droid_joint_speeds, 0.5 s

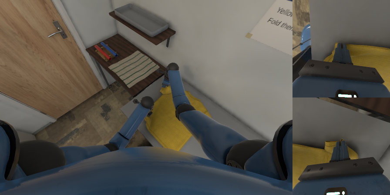R joints -4 33 61 5 -88 116, 652 -150 57, 10 10 -99, 93 -37 6, 4. L joints -36 4 100 -5 -103 -100, 403 8 34, 6 6 -100, 71 -70 0, 4. Torso joints 672. Base. Head 0 60. Camera 98 0 821, 50 0 -87, 0 -100 0

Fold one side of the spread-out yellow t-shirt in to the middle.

[0.09, -0.18, 0.45, 0.13, -0.13, 0.09, 1.00, -0.10, -0.01, 0.08, -0.11, -0.06, 0.12, 0.94, 0.000, 0.000, 0.000, 0.000, 0.00, 0.00]
